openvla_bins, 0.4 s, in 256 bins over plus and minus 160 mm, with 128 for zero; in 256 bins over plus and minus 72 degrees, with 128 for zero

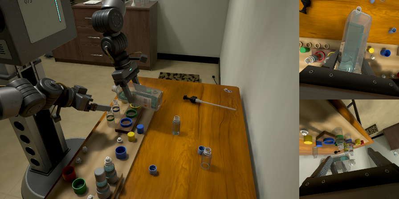R -197 11 839, 56 14 82, -74 -36 56, 110. L -57 -16 859, 31 86 41, -40 51 -76, 59. Base. Camera 590, -2 -84 -55

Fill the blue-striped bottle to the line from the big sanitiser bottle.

128 128 128 128 128 128 255 131 146 134 128 128 128 123 128 128 128
